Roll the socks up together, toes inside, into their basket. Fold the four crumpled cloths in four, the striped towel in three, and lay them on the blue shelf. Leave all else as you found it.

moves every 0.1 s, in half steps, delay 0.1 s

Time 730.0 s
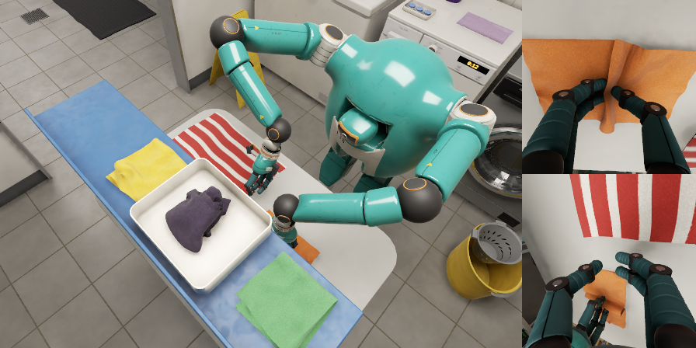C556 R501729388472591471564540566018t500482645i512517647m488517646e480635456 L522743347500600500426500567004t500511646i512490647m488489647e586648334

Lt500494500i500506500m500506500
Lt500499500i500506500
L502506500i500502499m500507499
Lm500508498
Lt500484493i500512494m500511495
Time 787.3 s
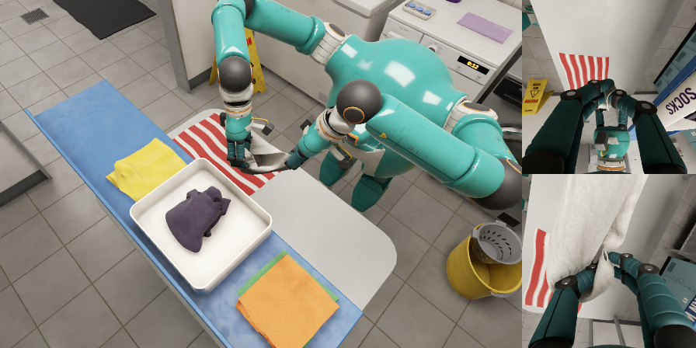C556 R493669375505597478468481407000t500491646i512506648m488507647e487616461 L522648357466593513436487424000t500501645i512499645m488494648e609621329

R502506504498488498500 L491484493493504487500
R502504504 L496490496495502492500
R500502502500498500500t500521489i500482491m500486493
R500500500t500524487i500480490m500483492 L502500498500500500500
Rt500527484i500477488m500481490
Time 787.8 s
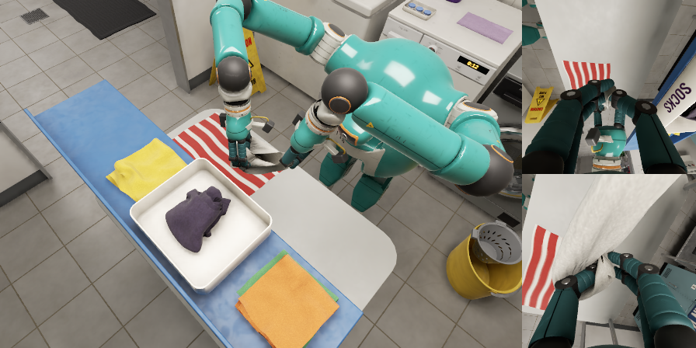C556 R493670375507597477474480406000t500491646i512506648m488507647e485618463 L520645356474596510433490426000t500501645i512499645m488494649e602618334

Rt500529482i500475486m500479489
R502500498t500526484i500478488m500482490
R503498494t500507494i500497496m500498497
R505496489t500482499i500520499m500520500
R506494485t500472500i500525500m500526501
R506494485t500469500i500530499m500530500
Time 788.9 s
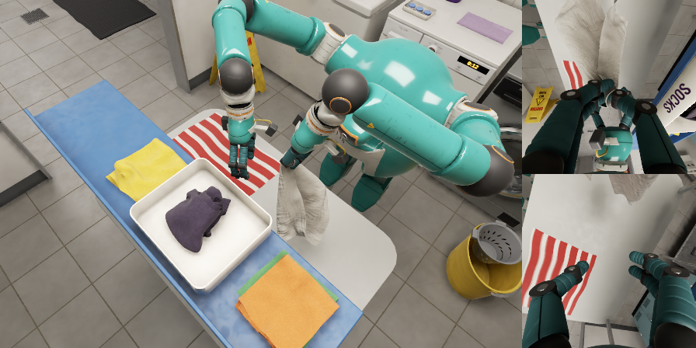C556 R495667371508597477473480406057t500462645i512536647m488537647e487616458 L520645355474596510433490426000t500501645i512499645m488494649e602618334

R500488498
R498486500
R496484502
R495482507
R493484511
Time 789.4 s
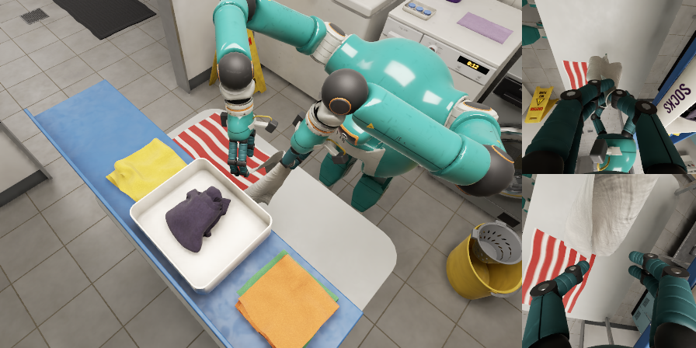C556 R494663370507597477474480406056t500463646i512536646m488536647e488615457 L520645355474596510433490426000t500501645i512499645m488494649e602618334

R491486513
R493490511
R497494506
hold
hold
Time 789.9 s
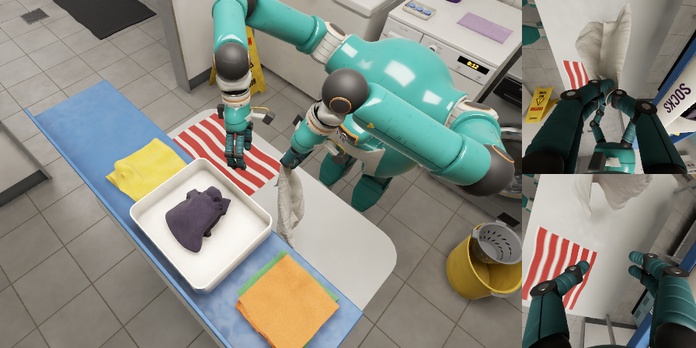C556 R493660373507597477473480406056t500463646i512536646m488536647e488614460 L520645356474596510433490426000t500501645i512499645m488494649e602618334

hold
hold
hold
hold
hold
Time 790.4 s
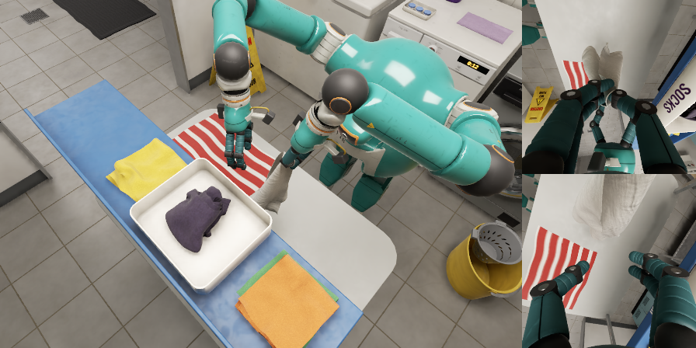C556 R493660373507597477473480406056t500463646i512536646m488536647e488614460 L520645355474596510433490426000t500501645i512499645m488494649e602618334

hold
hold
hold
hold
hold
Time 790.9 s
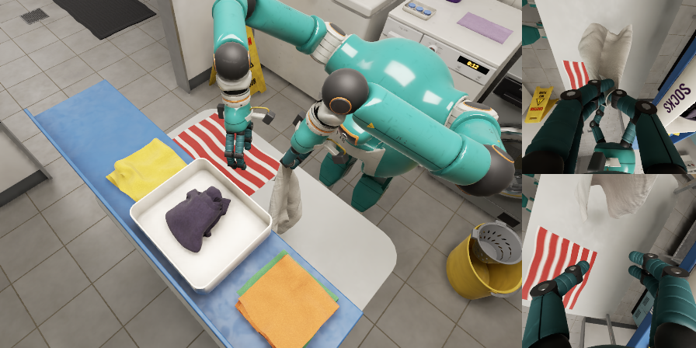C556 R493660373507597477473480406056t500463646i512536646m488536647e488614460 L520645355474596510433490426000t500501645i512499645m488494649e602618334

hold
hold
hold
hold
hold
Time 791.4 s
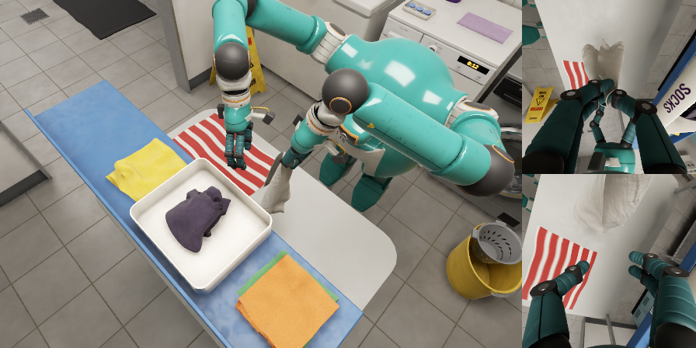C556 R493660373507597477474480406056t500463646i512536646m488536647e488614460 L520645355474596510433490426000t500501645i512499645m488494649e602618334

hold
hold
hold
hold
hold
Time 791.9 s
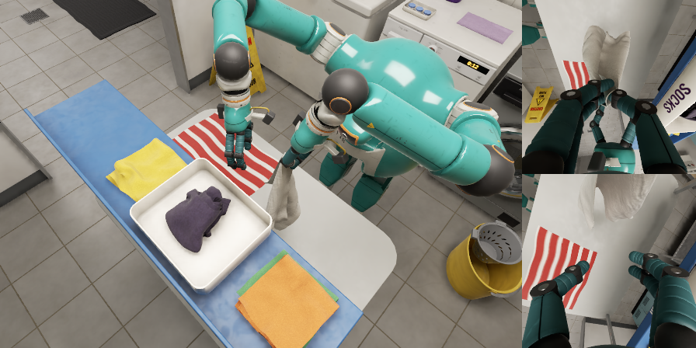C556 R493660373507597477473480406056t500463646i512536646m488536647e488614460 L520645355474596510433490426000t500501645i512499645m488494649e602618334

hold
hold
hold
hold
hold
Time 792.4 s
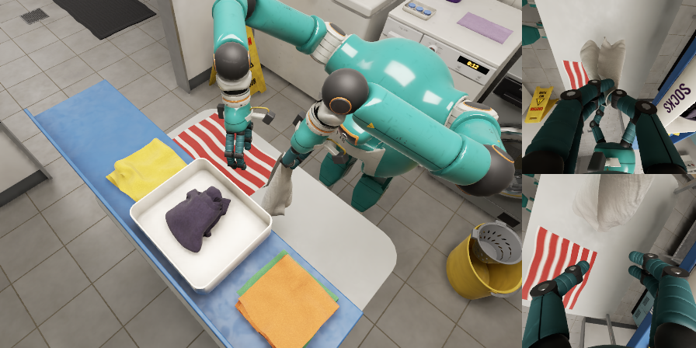C556 R493660373507597477473480406056t500463646i512536646m488536647e488614460 L520645355474596510433490426000t500501645i512499645m488494649e602618334

hold
hold
hold
hold
hold
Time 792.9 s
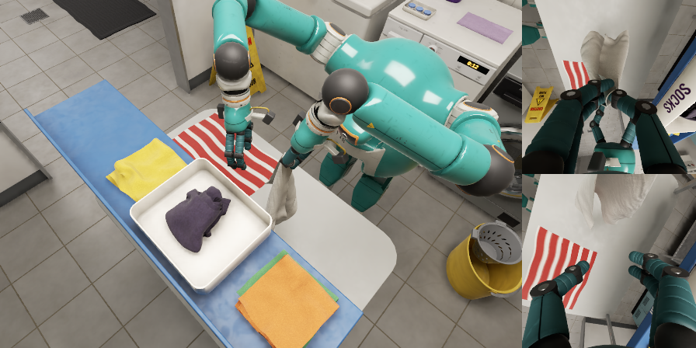C556 R493660373507597477473480406056t500463646i512536646m488536647e488614460 L520645355474596510433490426000t500501645i512499645m488494649e602618334

hold
hold
hold
hold
hold
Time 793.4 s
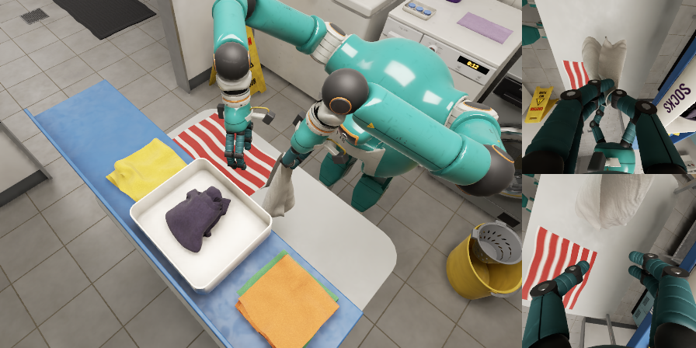C556 R493660373507597477473480406056t500463646i512536646m488536647e488614460 L520645355474596510433490426000t500501645i512499645m488494649e602618334

hold
hold
hold
hold
hold
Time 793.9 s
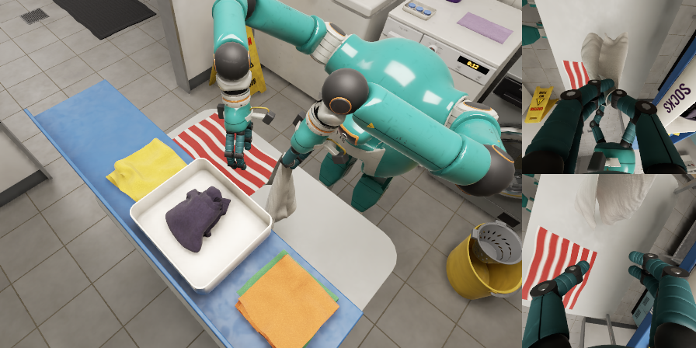C556 R493660373507597477473480406056t500463646i512536646m488536647e488614460 L520645355474596510433490426000t500501645i512499645m488494649e602618334

hold
hold
hold
hold
hold
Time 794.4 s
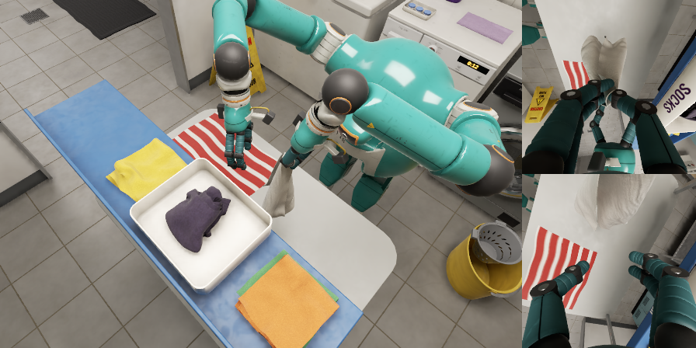C556 R493660373507597477473480406056t500463646i512536646m488536647e488614460 L520645355474596510433490426000t500501645i512499645m488494649e602618334

hold
hold
hold
hold
hold
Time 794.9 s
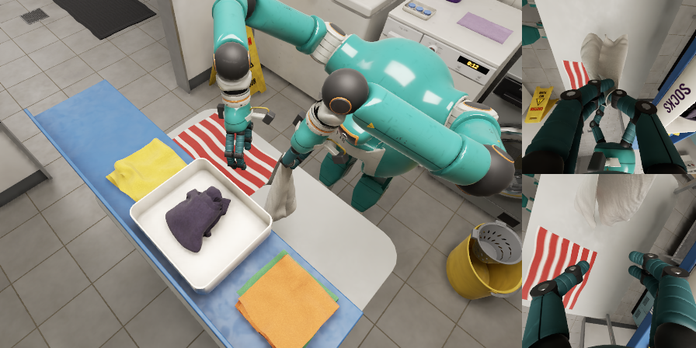C556 R493660373507597477473480406056t500463646i512536646m488536647e488614460 L520645355474596510433490426000t500501645i512499645m488494649e602618334

hold
hold
hold
hold
hold
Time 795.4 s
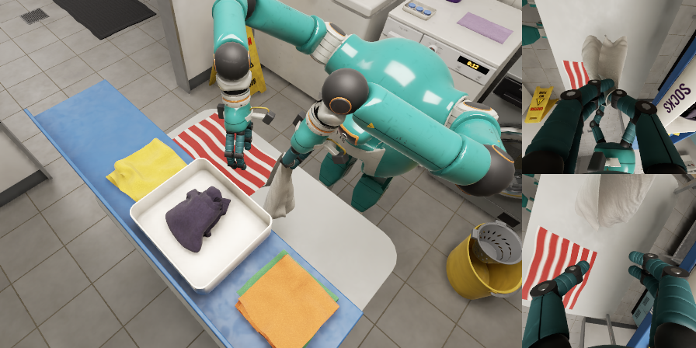C556 R493660373507597477473480406056t500463646i512536646m488536647e488614460 L520645355474596510433490426000t500501645i512499645m488494649e602618334

hold
hold
hold
hold
hold
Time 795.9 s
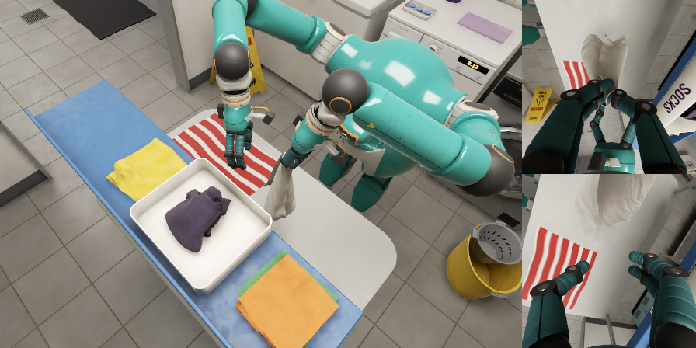C556 R493660373507597477473480406056t500463646i512536646m488536647e488614460 L520645355474596510433490426000t500501645i512499645m488494649e602618334

hold
hold
hold
R498500502496494502500t500508500i500493500m500492500
R496502504492488505500t500512500i500488500m500488500
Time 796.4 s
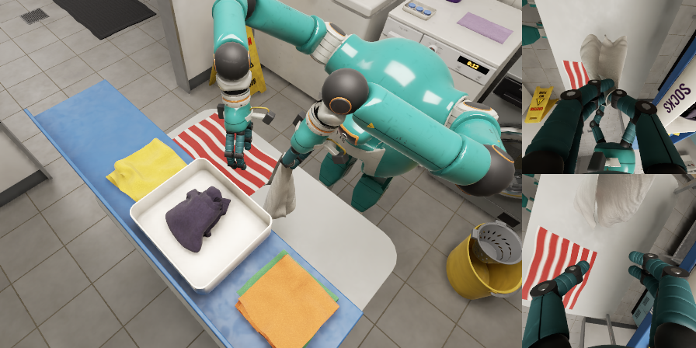C556 R493660373507597477473480406056t500463646i512536646m488536647e488614460 L520645355474596510433490426000t500501645i512499645m488494649e602618334

R495502507493484507500t500512500i500488500m500488500
R495502507492484505500t500505499i500496500m500496499
R494504505490484505500t500515495i500489497m500488496
R494504505490484505500t500504499i500497499m500496499
R495504507491484507500t500512497i500491498m500490498
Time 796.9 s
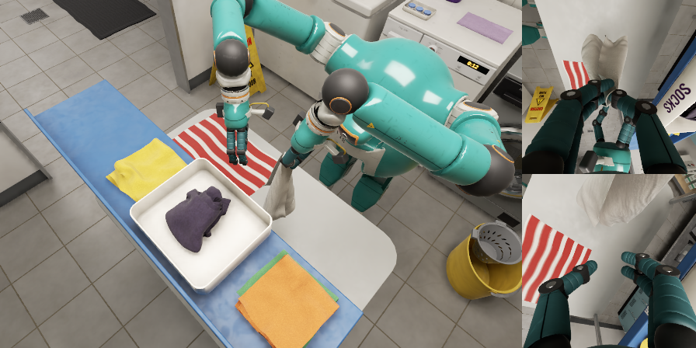C556 R492661374506596471488472405031t500476645i512524646m488524646e486616464 L520645355474596510433490426000t500501645i512499645m488494649e602618334

R495504507491482507500t500495503i500502502m500503502
R495504507491482507500
R495504507490482505500
R493504507490480505500
R493506509489478507500i500501500e493506527
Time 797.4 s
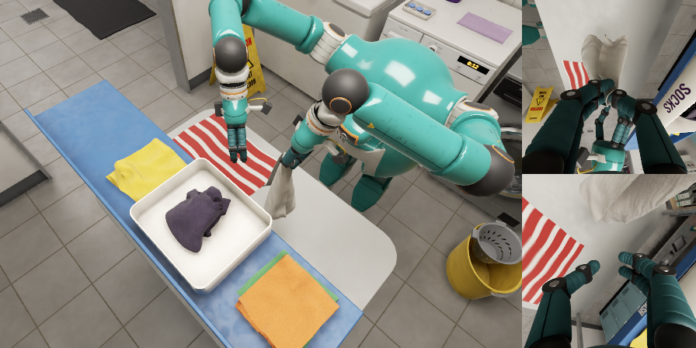C556 R490662376506593464505464407027t500478646i512522647m488522647e484618470 L520645355474596510433490426000t500501645i512499645m488494649e602618334

R495508509487478509500
R495508509487478509500
R495508507489476507500
R493508507489474507500
R493510509487474509500
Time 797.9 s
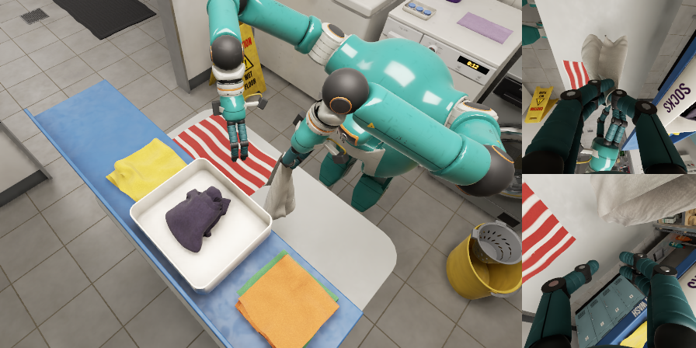C556 R489664378508589455527455415029t500477646i512523647m488523647e482622477 L520645356474596510433490426000t500501645i512499645m488494649e602618334

R493510509485474510500
R495512509485474510500
R495512509485472510500
R495512509485470510500
R495514507485470510500
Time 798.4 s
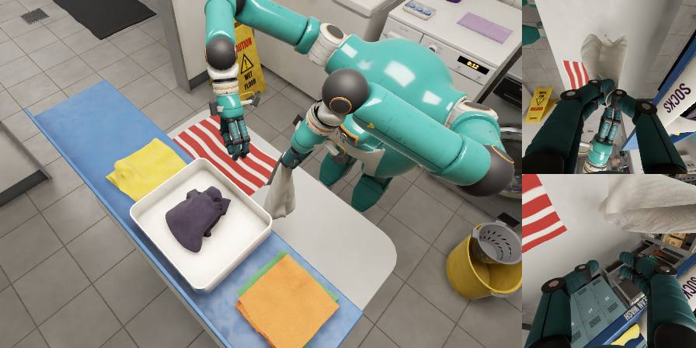C556 R487667380512584446552449432029t500477646i512523647m488523647e480627485 L520645355474596510433490426000t500501645i512499645m488494649e602618334

R497514506483470510500e498512522
R497514506483470510500e498514522
R497514506483470512500
R499518506483470512500
R499514506479476512500
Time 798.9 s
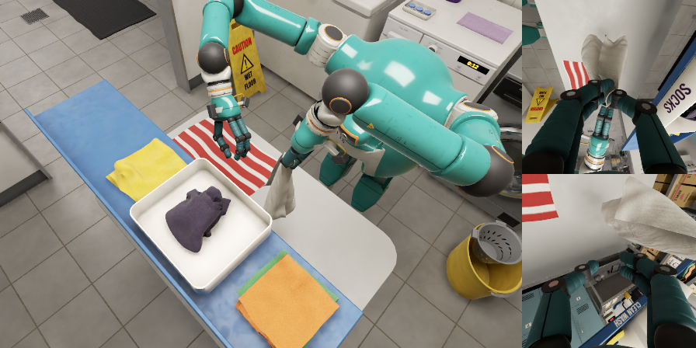C556 R487671381521577439573446457029t500477646i512523647m488523647e479632491 L520646355474596510433490426000t500501645i512499645m488494649e602619334

R501516506475482513500
R501518506473484515500
R501520508471484515500
R501520508471486513500
R501520508473486513500
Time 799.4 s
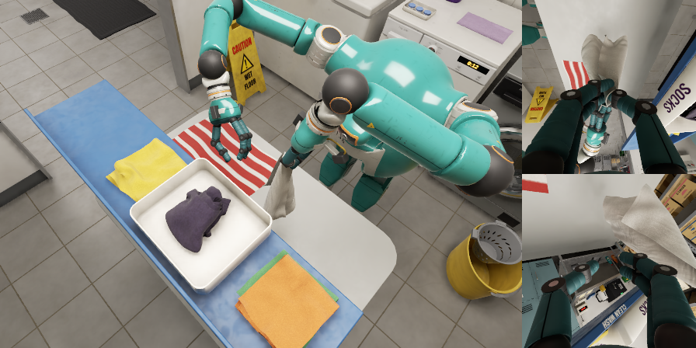C556 R487675383524564427585450485029t500477646i512523647m488523647e480638499 L520645355474596510433490426000t500501645i512499645m488494649e602619334

R503520506473486513500
R503520508473486513500
R503522508473488513500
R503522508475488513500
R503522508477488513500
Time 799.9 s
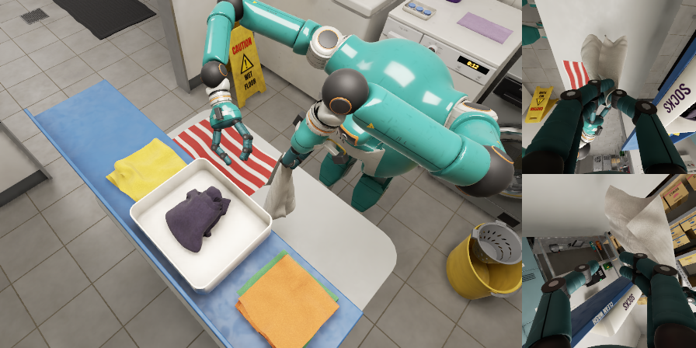C556 R488680384527548416592460507029t500477646i512523647m488523647e481644507 L520645355474596510433490426000t500501645i512499645m488494649e602619334

R503520506477488513500
R505520506477488511500
R503520506479490510500e499556512
R503518506481490510500e502564514 Le500496502
R503518508481490510500e503566510
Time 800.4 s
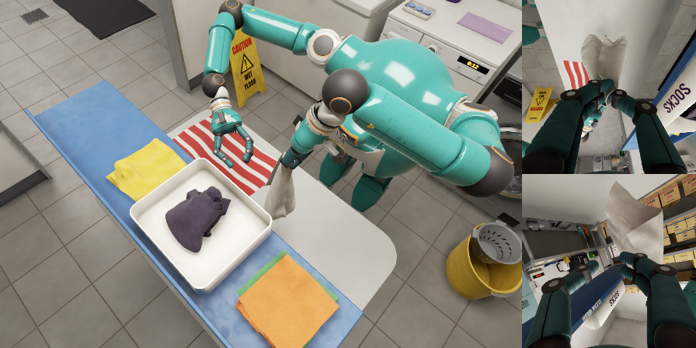C556 R489685386532533411593473524029t500477646i512523647m488523647e481655511 L520645355474596510433490426000t500501645i512499645m488494649e602619334

R503516508481492508500e507564511
R505522506483492508500e507568505
R502516504483492508500e511570507
R503518506485492508500e512572503
R503514506485492508500e514564500
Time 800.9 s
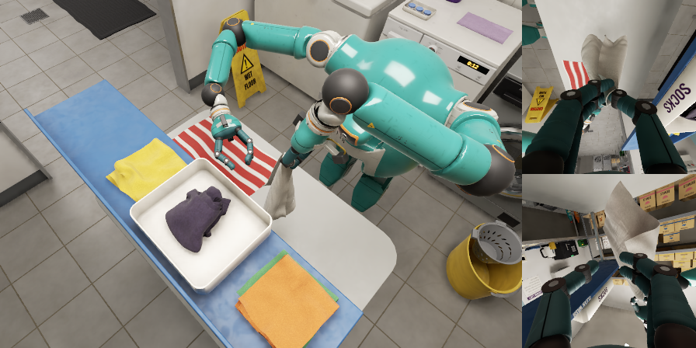C556 R490689387538521410592486535029t500477646i512523647m488523647e483673513 L520646355474596510433490426000t500501645i512499645m488494649e602618334

R502518504485492508500e514560496
R504514504485492508500e513556494
R504514504487494506500e515550494
R502508502492496503500e510530497
hold
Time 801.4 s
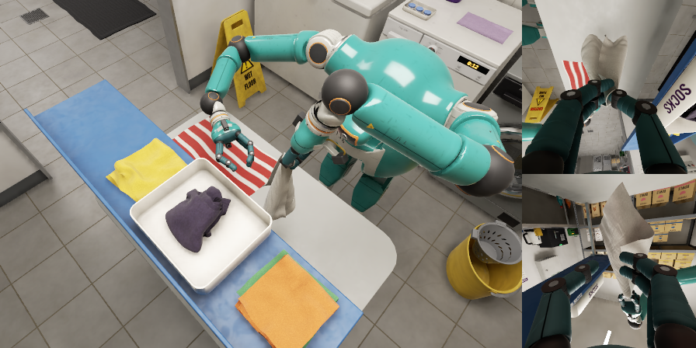C556 R491693389543511410590498543029t500477646i512523647m488523647e486689513 L520646355474596510433490426000t500501645i512499645m488494649e602618334

hold
hold
R500500500
hold
R502500500500498502500 L500500500500502498500
R506498499500496502500 L502500498500508500500
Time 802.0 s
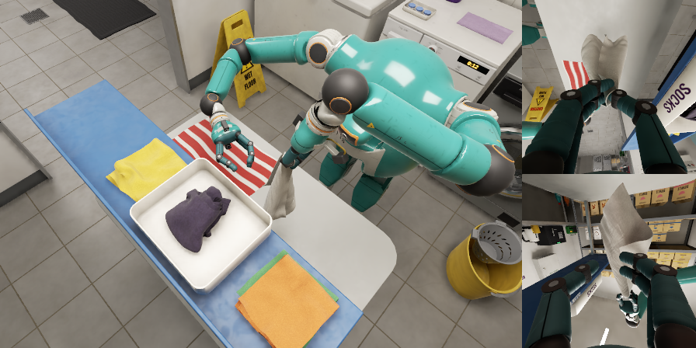C556 R492693389544511411590499544029t500477646i512523647m488523647e487690512 L520645355474596510433490426000t500501645i512499645m488494649e602618334

R510498501502494502500e501510492 L502502498500512500500
R512498501502492502500 L502502498500512500500
R512498501502490502500 L502500498500514500500
R514498498502490502500e498510486 L504500498500516500500
R516496498502490502500e498514484 L504502498500516500500
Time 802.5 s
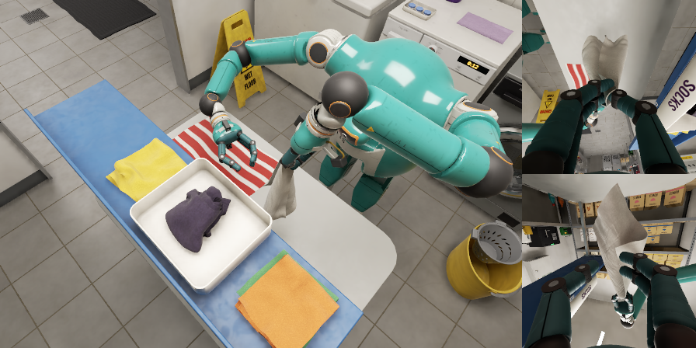C556 R494693389549513414587500549029t500477646i512523647m488523647e486691510 L521645355475596513426490433000t500501645i512499645m488494648e602619333

R518496498502488502500e498510484 L504502498500518500500
R520496498502488502500e496508480 L504502498500520500500
R520496496502486502500e496506478 L504500498500520500500
R520498496504486502500e495508474 L504506496500520500500
R521494494504486504500e495508472 L504500496498522500500
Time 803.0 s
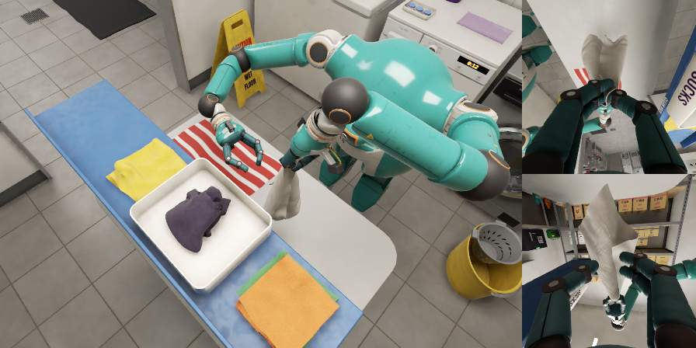C556 R499692388558515420581500559029t500477646i512523647m488523647e486694506 L522646354478596517416490447000t500500645i512499646m488494648e601621333

R523498493502486504500e495508472 L506504495500524500500
R523498491502486502500e495508470 L506502497500524500500
R523496491502486502500e497508470 L504502496500524500500
R523498491502488502500e499510472 L504504496500524500500
R521498490502490502500e497508474 L504502496500524500500
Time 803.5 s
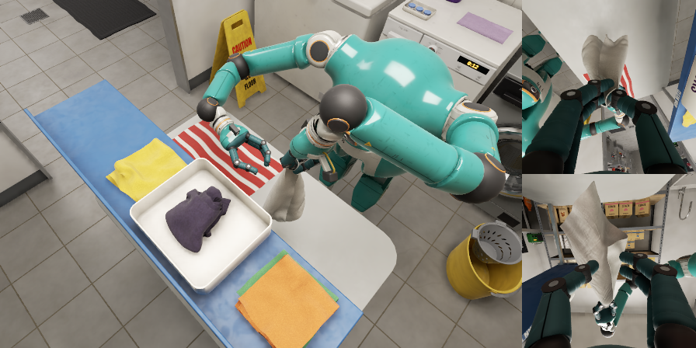C556 R505691387567519429573500569029t500477646i512523647m488523647e485696498 L523647354482596521406490466000t500500645i512499645m488494648e600623333

R521498490502490502500e495504476 L504502498498522500500
R521496490502492502500 L504502498498520500500
R521498490502492502500 L504500498500520500500
R521500490502492502500 L504502498500518500500
R517498490502492502500 L504502498500516500500
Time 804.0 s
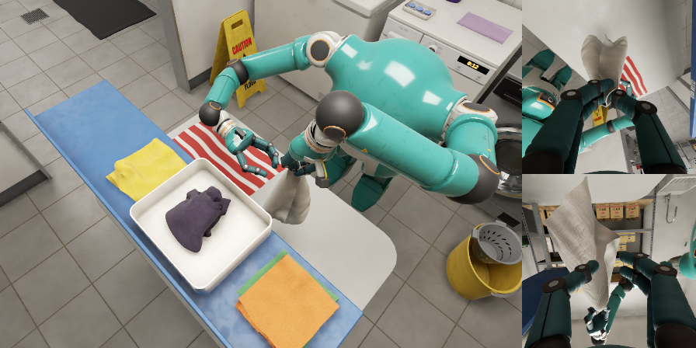C556 R511691384573522435566500575029t500477646i512523647m488523647e484697492 L524647353486596524402490486000t500500645i512499646m488494648e599624333

R515498490502494502500 L504502498500516500500
R515500492502494502500 L504502498500514500500
R513498493500494502500 L502502498500512500500
R513498491500494500500 L502502498500512500500e498498502
R509500493 L502502498500510500500
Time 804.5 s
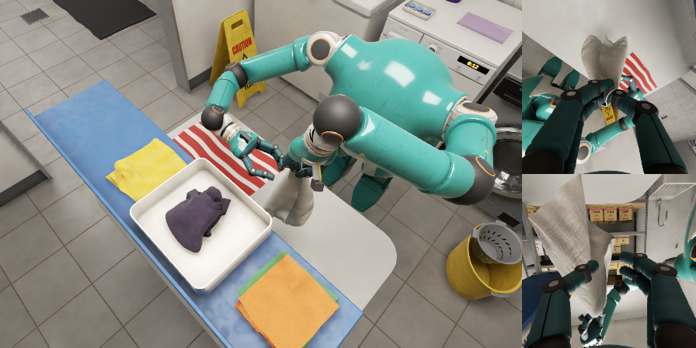C556 R515690382577524440562500579029t500477646i512523647m488523647e483697487 L525648352490596526401490500000t500500645i512499646m488494648e597625333

hold
hold
R500500500
hold
hold
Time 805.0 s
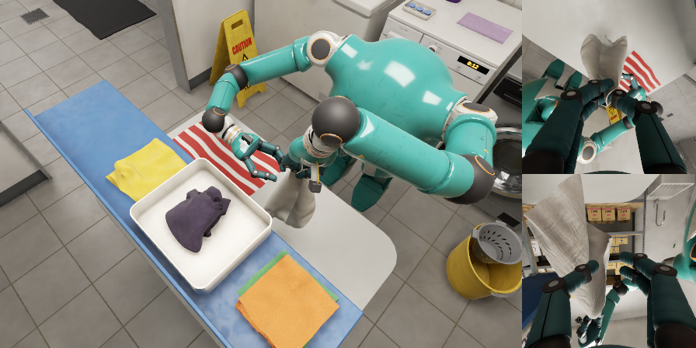C556 R517690381578524441560499580029t500477646i512523647m488523647e483697485 L526648352491596527401489504000t500500644i512499646m488494648e597625333

hold
hold
hold
Lm500529483
hold
